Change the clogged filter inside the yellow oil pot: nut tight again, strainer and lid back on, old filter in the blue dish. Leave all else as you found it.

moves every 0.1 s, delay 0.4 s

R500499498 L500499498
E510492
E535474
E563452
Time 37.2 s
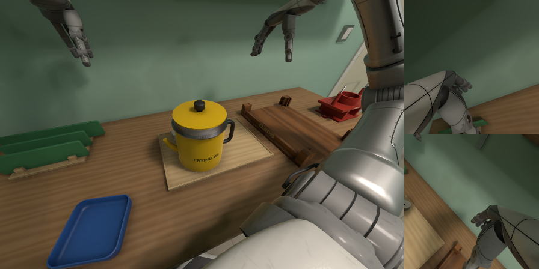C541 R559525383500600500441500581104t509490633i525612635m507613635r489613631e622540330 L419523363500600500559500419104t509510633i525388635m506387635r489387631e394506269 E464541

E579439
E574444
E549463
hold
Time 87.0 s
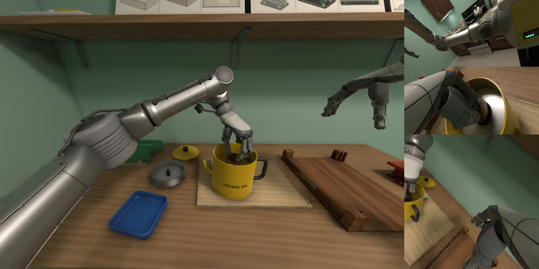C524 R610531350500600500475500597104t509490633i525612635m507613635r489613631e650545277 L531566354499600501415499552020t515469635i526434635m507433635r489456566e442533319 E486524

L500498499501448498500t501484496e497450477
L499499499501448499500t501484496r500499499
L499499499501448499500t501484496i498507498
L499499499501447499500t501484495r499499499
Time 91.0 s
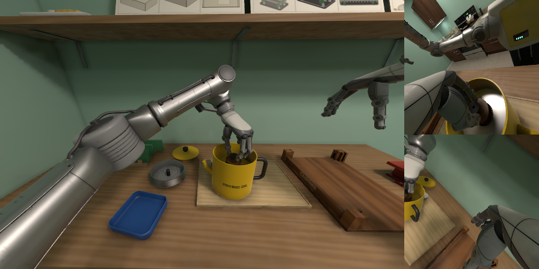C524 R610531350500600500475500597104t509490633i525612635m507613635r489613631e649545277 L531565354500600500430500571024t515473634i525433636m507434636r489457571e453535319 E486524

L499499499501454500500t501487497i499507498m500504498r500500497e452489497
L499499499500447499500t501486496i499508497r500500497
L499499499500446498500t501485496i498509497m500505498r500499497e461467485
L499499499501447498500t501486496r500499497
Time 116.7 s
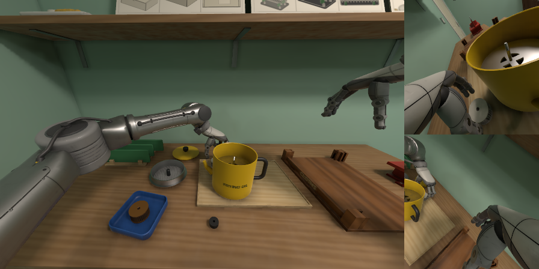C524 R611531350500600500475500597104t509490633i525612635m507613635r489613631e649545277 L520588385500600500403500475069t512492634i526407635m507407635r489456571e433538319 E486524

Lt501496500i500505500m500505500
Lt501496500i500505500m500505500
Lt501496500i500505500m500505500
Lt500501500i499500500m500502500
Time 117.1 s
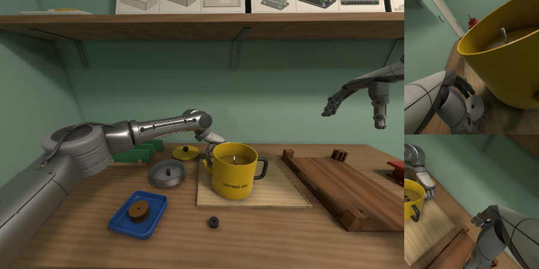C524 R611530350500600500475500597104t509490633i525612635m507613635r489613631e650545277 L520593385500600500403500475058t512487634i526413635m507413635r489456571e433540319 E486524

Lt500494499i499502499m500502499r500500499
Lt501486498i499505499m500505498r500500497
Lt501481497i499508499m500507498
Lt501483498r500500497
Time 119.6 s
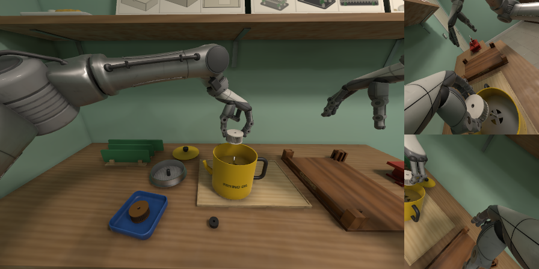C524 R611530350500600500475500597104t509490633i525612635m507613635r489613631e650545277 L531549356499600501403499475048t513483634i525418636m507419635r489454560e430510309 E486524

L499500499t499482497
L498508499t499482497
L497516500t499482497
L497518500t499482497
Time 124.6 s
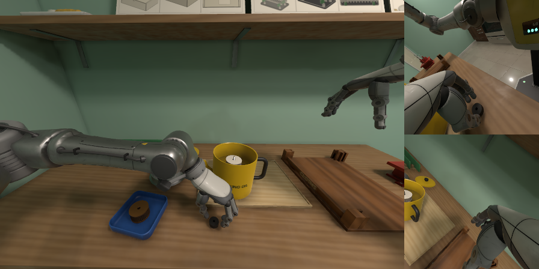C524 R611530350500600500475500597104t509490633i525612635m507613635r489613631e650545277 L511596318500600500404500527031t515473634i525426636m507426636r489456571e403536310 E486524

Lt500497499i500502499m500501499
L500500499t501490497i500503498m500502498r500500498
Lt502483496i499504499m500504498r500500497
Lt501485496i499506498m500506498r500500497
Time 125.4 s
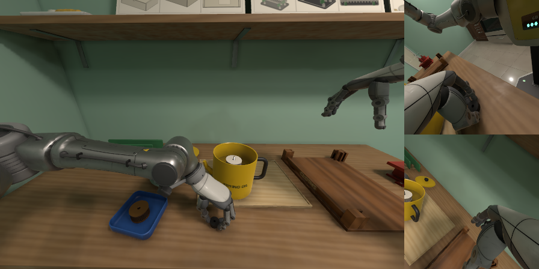C524 R611530350500600500475500597104t509490633i525612635m507613635r489613631e650545277 L511599318500600500404500527021t515468634i526432636m507432635r489456569e403537310 E486524

L500467500500482500500t501486496r500499497
L501457501500472500500t501486496r500499497
L501454502500466500500t501486496
L502457503501464499500t501486496r500499498
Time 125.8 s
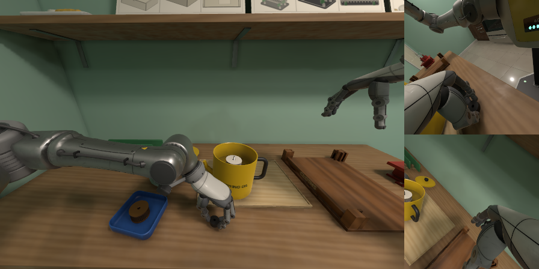C524 R611530350500600500475500597104t509490633i525612635m507613635r489613631e650545277 L511594318500600500402500521021t515469634i526433635m507432635r489456565e402534309 E486524

L503460505501464499500t501486496e508457481
L504462508500464499500t501486496r500499499e514460483
L506465510500464500500
L507467513500464500500
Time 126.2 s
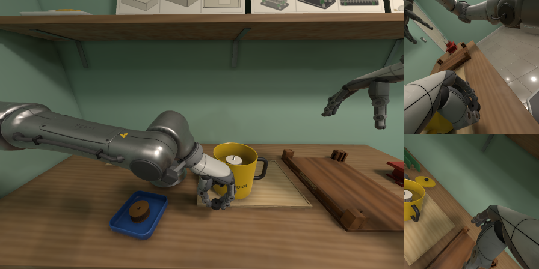C524 R611530350500600500475500597104t509490633i525612635m507613635r489613631e650545277 L512576319500600501403500474021t515469634i526432635m507432636r489455561e401514301 E486524

L509469516500464500500
L510471519500464500500
L512475522501463500500e545471492
L514480526501463500500e551475493
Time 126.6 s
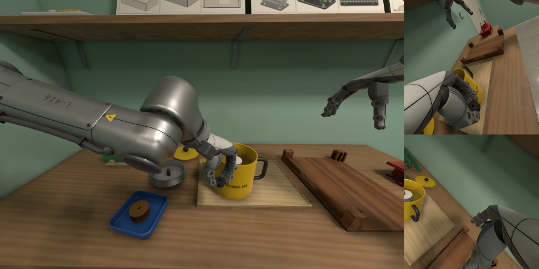C524 R611530350500600500475500597104t509490633i525612635m507613635r489613631e650545277 L515561324500600500430500428021t515469634i526432635m507432636r489454561e408498294 E486524

L516487530501464501500e557483497
L517495533500464501500e561492502
L518503536500464500500e565501506
L518511535501465500500
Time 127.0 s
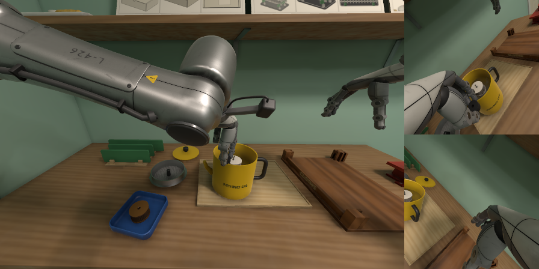C524 R611530350500600500475500597104t509490633i525612635m507613635r489613631e650545277 L520550334501600500478500403021t515469634i526432635m507432636r489454561e426486291 E486524

L514517528501471501500
L509520518501479501500e539520512
L504513508501489500500e521516510
L500505501501496500500e508508505
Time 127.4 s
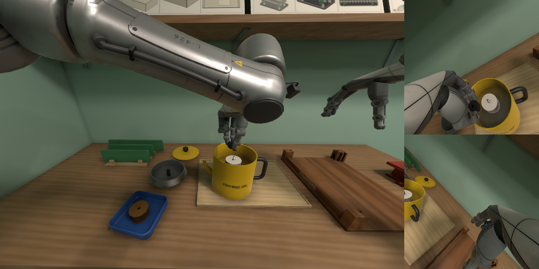C524 R611531350500600500475500597104t509490633i525612635m507613635r489613631e649545277 L528550350501600500530499405020t515469634i526432635m507432636r489454561e451485292 E486524

hold
hold
L500500499
hold
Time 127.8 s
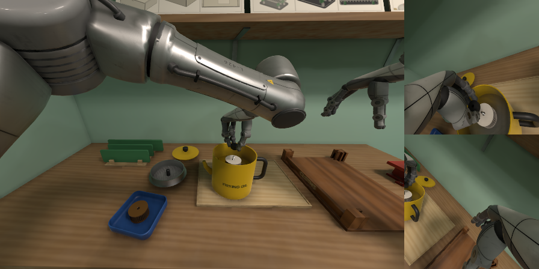C524 R610530350500600500475500597104t509490633i525612635m507613635r489613631e649545277 L530556355500600500549500413020t515469634i526432635m507432636r489454561e461490295 E486524

L500500500
hold
hold
hold
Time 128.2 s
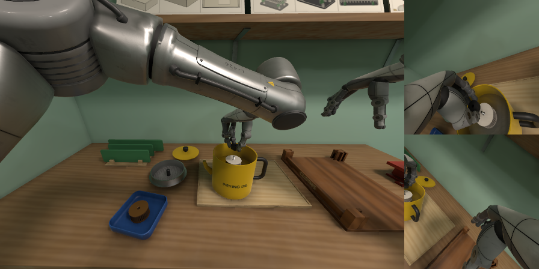C524 R610530350500600500475500597104t509490633i525612635m507613635r489613631e649545277 L530556355500600501549501413020t515469634i526432635m507432636r489454561e461491295 E486524

L499504498
L499509498
L499511498
L499511497
L499511497
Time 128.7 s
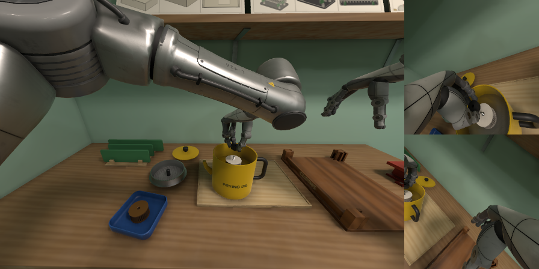C524 R610530350500600500475500597104t509490633i525612635m507613635r489613631e649545277 L531556355500600501549501413020t515469634i526432635m507432636r489454561e461491296 E486524

L498510498
L498506499
L499501499
hold
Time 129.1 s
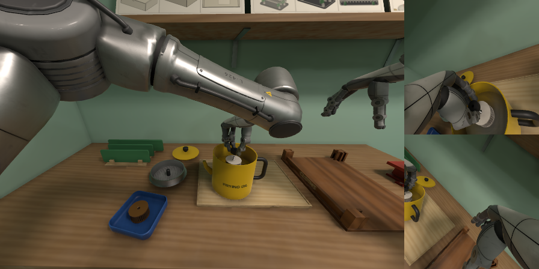C524 R610530350500600500475500597104t509490633i525612635m507613635r489613631e649545277 L530562355500600501549501413020t515469634i526432635m507432636r489454561e461493297 E486524

hold
hold
hold
hold
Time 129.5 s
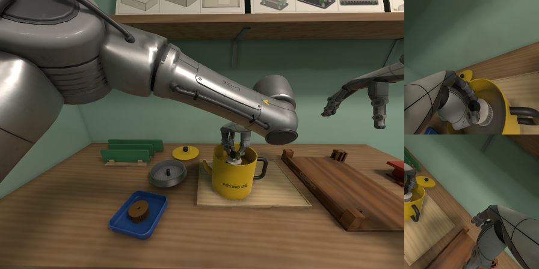C524 R610530350500600500475500597104t509490633i525612635m507613635r489613631e649545277 L530564355500600501549501413020t515469634i526432635m507432636r489454561e461493298 E486524

L498499498
hold
L499498498
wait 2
L499501499
L499503499
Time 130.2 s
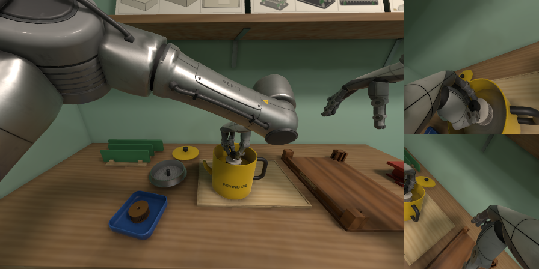C524 R610530350500600500475500597104t509490633i525612635m507613635r489613631e649545277 L530564355500600501549501413020t515469634i526432635m507432636r489454561e461493298 E486524

L499504499
L499503499500502500500
L499501498500512500500
L499500498500524500500e478501505
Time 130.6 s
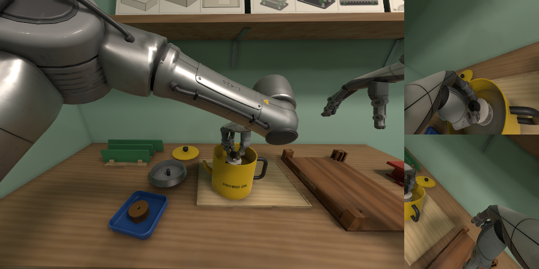C524 R610530350500600500475500597104t509490633i525612635m507613635r489613631e649545277 L530564355500600501549501413020t515469634i526432635m507432636r489454561e461494298 E486524

L499500499500538500500
L499500499499549500500
L499500499499554500500e448520515
L500500499500555499500
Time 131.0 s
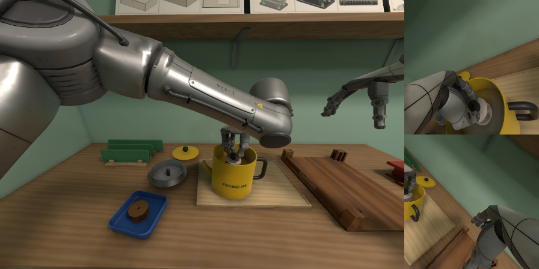C524 R610530350500600500475500597104t509490633i525612635m507613635r489613631e649545277 L530565355499600501533501405020t515468634i526432635m507432636r489454561e456494299 E486524

L500499498500554499500
L500499498499553499500
L501499498499553499500
L500499498500552499500e493555525
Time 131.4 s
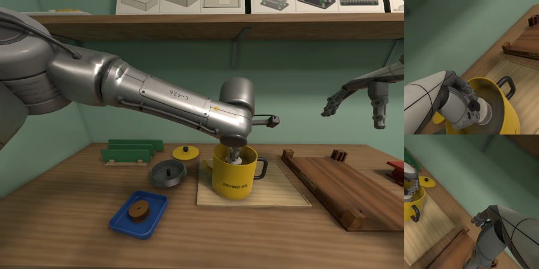C524 R611530350500600500475500597104t509490633i525612635m507613635r489613631e650545277 L531565355498600501458500409020t515469634i526433635m507432635r489454561e435501304 E486524

L500499498499553499500
L500499499499554500500
L500499498499555500500
L500499497499555500500t503488497i498506499m500505498e555518508
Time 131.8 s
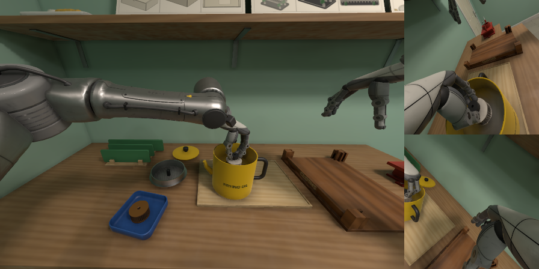C524 R611530350500600500475500597104t509490633i525612635m507613635r489613631e650545277 L531565355499600501406499466020t515469634i526433635m507432635r489454561e426519312 E486524

L500499497499546500500t501495499i499502499m500502499
L500499497499534501500t500501500i501500500m500499500
L500499498499520501500i501499500
Li500499500m500499500
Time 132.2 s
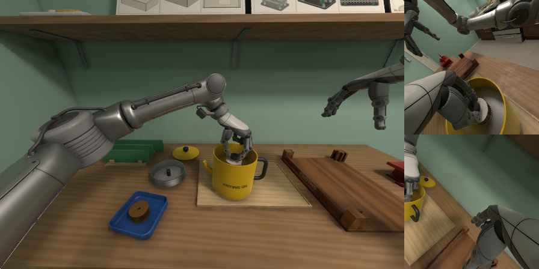C524 R611530350500600500475500597104t509490633i525612635m507613635r489613631e650545277 L531565355500600502411500545020t515469634i526433636m507432635r489454561e441533319 E486524

Lt500500499i500498500m500498500
Lt500501500i500497500m500497500
L499499498500491501500t499504500i500494500m500494500r500501502e492497500
L499499498500479501500t499504500i499494500r500501506
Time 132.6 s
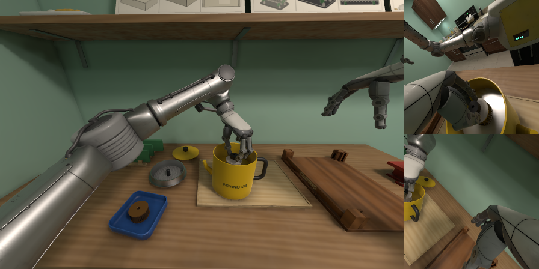C524 R611530350500600500475500597104t509490633i525612635m507613635r489613631e649545277 L531565354501600500430501572024t515472634i526432636m507432635r489454561e453534319 E486524

L498498499501465500500r500501506
L498498499501452499500t500499500r500501506e450486496
L498498499500446499500r500501505
L499499498500445498500e463462483
